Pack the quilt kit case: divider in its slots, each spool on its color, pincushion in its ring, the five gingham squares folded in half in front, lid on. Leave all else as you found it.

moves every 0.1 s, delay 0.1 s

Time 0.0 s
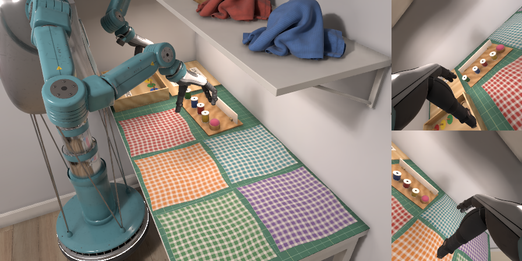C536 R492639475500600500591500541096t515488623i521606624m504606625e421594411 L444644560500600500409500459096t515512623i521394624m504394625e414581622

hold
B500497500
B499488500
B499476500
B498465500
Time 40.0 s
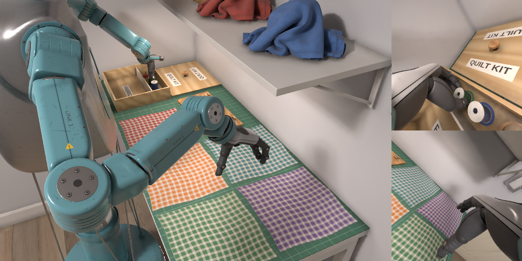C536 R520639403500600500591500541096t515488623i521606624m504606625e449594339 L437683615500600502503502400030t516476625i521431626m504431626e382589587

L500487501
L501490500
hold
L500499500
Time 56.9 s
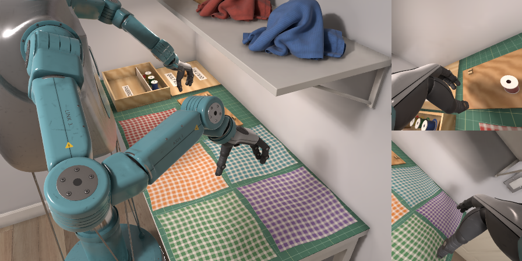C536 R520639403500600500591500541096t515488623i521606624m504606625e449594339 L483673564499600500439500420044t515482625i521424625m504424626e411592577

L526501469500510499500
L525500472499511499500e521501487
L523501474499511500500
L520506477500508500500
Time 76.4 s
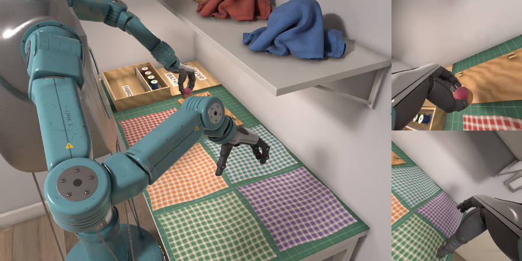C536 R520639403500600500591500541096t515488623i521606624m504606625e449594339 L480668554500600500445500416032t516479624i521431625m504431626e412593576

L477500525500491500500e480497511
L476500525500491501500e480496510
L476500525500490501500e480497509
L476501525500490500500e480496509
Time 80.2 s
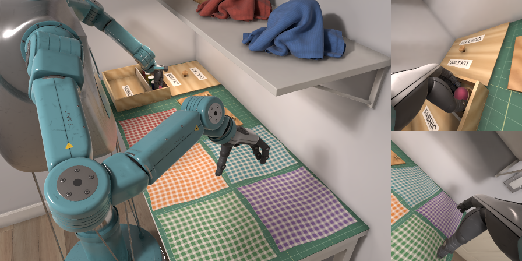C536 R520639403500600500591500541096t515488623i521606624m504606625e449594339 L448685589500600500487500401035t515480625i522430625m504430626e389594584

Li500499500
L500499500t500499500m500497500
L500495500i500499500m500498499
L500490499
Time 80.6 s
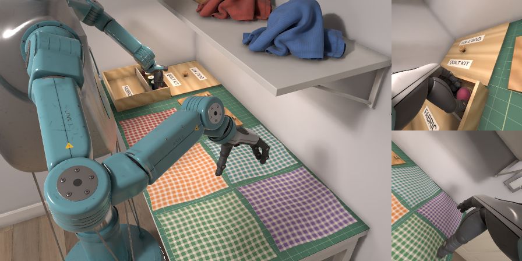C536 R520639403500600500591500541096t515488623i521606624m504606625e449594339 L448684589500600500487500401036t515480625i522429625m504428626e389594585

L500486499t500499500
L500483500
L500482500
L500484500
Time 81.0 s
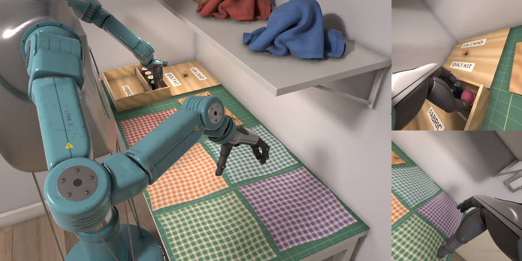C536 R520639403500600500591500541096t515488623i521606624m504606625e449594339 L448677589500600500487500401036t515479625i522429625m504428625e387591586

L500490501
hold
L500500500
hold
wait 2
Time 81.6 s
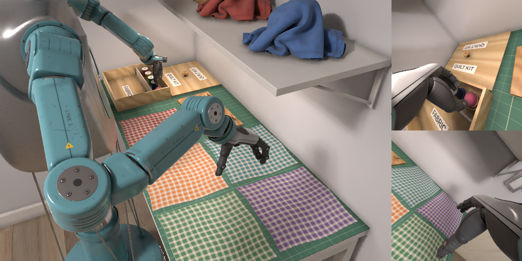C536 R520639403500600500591500541096t515488623i521606624m504606625e449594339 L448675589500600500487500401036t515479625i522429625m504428625e386590587

R499502501501501501500
R497506503502502502500
R495510505503503504500
R493514508504504506500e500512506
R490517512505506507500e499517508
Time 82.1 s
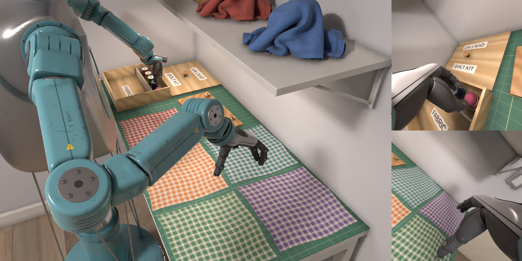C536 R518642405496600503593502538096t515488623i521606624m504606625e449597340 L448675589500600500487500401036t515479625i522429625m504428625e386590587

R487521517506507509500e500519510
R485523522506507510500
R482525528507507511500
R479525535508507512500e504525519
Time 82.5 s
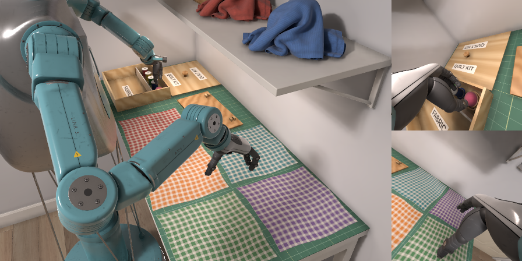C536 R513651413484598513595512529096t515488623i521606624m504606625e450606345 L448675589500600500487500401036t515479625i522429625m504428625e386590587

R476525542508506514500e507525522
R473523548507505514500e509525526
R470520554507504514500e510525530
R466516559506503514500e513524534
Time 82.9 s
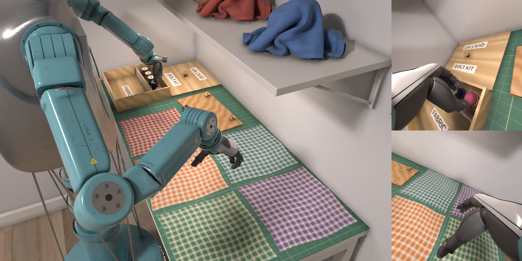C536 R502661433467591526593527523096t515488623i521606624m504606625e454616356 L448675589500600500487500401036t515479625i522429625m504428625e386590587

R463513562505501514500e515522538
R460509564503499512500e518519542
R458504564501498510500e520515545
R455501562500497508500e521510547
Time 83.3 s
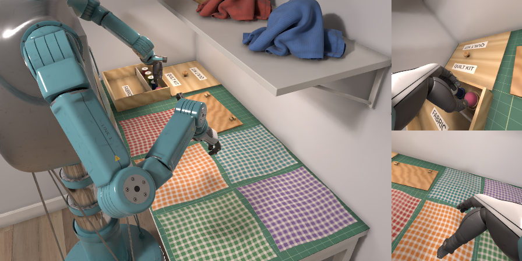C536 R487666460451581532587543525096t515488623i521606624m504606625e462625373 L448675589500600500487500401036t515479625i522429625m504428625e386590587

R454498557499495506500e521505549
R454497551497494503500e521500550
R455497544495494500500e521496550
R458498536494493497500e521491550
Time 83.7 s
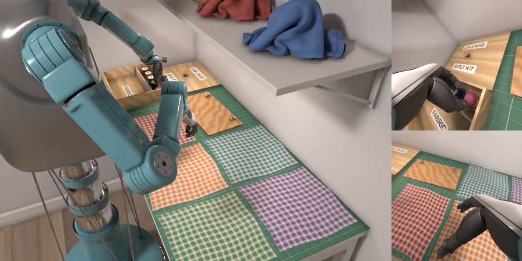C536 R468665484444579526582549529096t515488623i521606624m504606625e471625394 L448675589500600500487500401036t515479625i522429625m504428625e386590587

R463500528494493493500e519487548
R469501521494494490500e517483546
R475503515493495488500e515480544
R482505510494496487500e513478541
